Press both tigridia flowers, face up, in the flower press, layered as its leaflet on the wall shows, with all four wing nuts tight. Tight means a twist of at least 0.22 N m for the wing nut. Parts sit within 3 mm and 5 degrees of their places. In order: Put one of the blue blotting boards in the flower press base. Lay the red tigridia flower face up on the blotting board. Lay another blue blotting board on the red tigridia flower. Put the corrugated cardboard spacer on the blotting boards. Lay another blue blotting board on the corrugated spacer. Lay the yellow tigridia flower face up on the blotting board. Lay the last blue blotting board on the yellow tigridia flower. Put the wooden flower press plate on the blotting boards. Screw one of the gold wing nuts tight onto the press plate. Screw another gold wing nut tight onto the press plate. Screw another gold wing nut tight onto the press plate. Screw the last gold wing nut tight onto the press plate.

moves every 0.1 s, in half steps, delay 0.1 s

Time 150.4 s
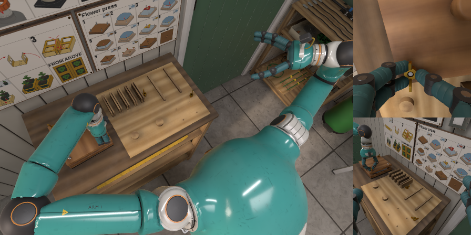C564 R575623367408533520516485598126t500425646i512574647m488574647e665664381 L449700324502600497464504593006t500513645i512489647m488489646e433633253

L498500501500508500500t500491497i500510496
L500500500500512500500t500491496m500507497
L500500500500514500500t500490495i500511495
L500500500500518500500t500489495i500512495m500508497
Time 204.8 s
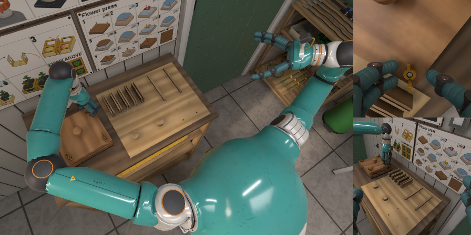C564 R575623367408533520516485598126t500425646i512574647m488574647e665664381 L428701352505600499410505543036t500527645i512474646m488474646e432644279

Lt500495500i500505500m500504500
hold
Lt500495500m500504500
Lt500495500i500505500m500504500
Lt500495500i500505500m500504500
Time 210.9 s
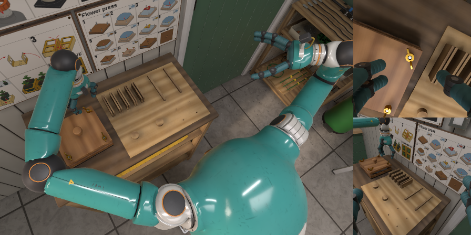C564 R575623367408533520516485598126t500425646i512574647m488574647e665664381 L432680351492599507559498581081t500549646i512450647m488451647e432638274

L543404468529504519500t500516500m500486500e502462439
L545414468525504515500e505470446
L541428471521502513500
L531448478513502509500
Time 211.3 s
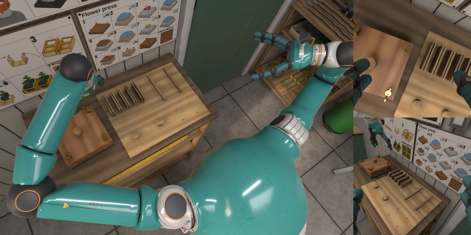C564 R575623367408533520516485598126t500425646i512574647m488574647e665664381 L442660344480594527561490578110t500564646i512437647m488437647e433631262

L521468485506500505500t500500499
L508486493
L502496499
hold
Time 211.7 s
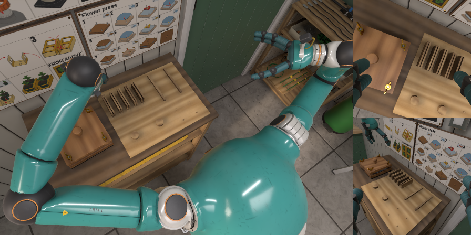C564 R575623367408533520516485598126t500425646i512574647m488574647e665664381 L444656343478593530561490578110t500564645i512437647m488437647e433630261

hold
hold
Lt500500501
hold
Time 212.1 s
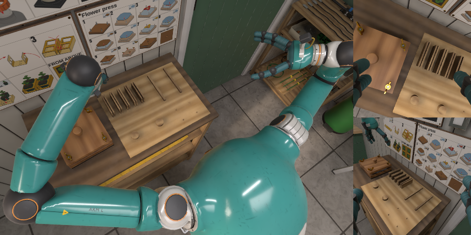C564 R575623367408533520516485598126t500425646i512574647m488574647e665664381 L444656343478593529561490578110t500564645i512437647m488437647e433630261

hold
hold
hold
hold
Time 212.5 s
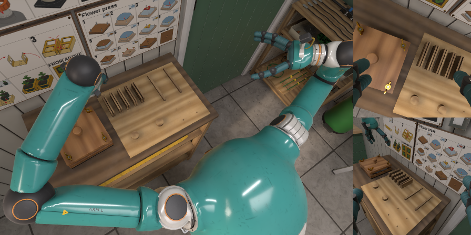C564 R575623367408533520516485598126t500425646i512574647m488574647e665664381 L444656343478593529561490578110t500564646i512437647m488437647e433630261

done
